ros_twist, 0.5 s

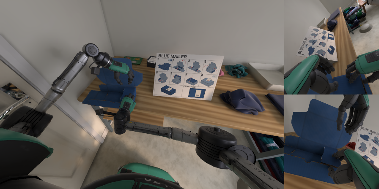R 441 206 846, 41 31 -86, 91 -13 39, 42, tips 17 51 118, 21 106 124, 4 109 123, -13 110 118, -21 38 54. L 502 202 980, 11 1 -99, -37 93 -3, 29, tips 15 -25 124, 21 -69 125, 4 -70 125, -12 -71 121, -27 -73 109. Base. Head 12 42. Camera 119 17 1329, 66 15 -74, 21 -98 -2

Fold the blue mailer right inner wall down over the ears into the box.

right_twist: {linear: {x: 0.000, y: 0.000, z: 0.000}, angular: {x: 0.00, y: 0.00, z: 0.00}}
right_gripper: {position: 0.027}
right_thumb: {thumb_x: 0.000, thumb_y: 0.000, thumb_z: 0.000}
right_index: {index_x: 0.000, index_y: 0.000, index_z: 0.000}
right_middle: {middle_x: 0.000, middle_y: 0.000, middle_z: 0.000}
right_ring: {ring_x: 0.000, ring_y: 0.000, ring_z: 0.000}
right_little: {little_x: 0.000, little_y: 0.000, little_z: 0.000}
left_twist: {linear: {x: 0.056, y: -0.043, z: -0.144}, angular: {x: -0.05, y: -0.02, z: -0.57}}
left_gripper: {position: 0.032}
left_thumb: {thumb_x: 0.000, thumb_y: 0.000, thumb_z: 0.000}
left_index: {index_x: 0.000, index_y: 0.000, index_z: 0.000}
left_middle: {middle_x: 0.000, middle_y: 0.000, middle_z: 0.000}
left_ring: {ring_x: 0.000, ring_y: 0.000, ring_z: 0.000}
left_little: {little_x: 0.000, little_y: 0.000, little_z: 0.000}
cmd_vel: {linear: {x: 0.000, y: 0.000}, angular: {z: 0.000}}
head: {pan: 0.00, tilt: 0.00}
